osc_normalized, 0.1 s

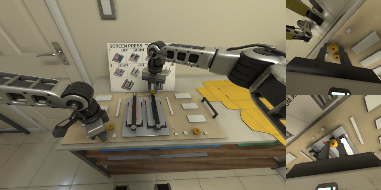R 525 -70 904, 0 0 -100, -34 -94 0, 25. L 315 157 854, 0 -1 -100, 86 50 -1, 38. Base. Camera 124 -3 1231, 75 -2 -66, -3 -100 0

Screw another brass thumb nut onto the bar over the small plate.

[0.000, 0.000, 0.000, 0.000, 0.000, 0.000, 0.62, 0.000, 0.000, 0.000, 0.000, 0.000, 0.000, 0.61, 0.000, 0.000, 0.000]
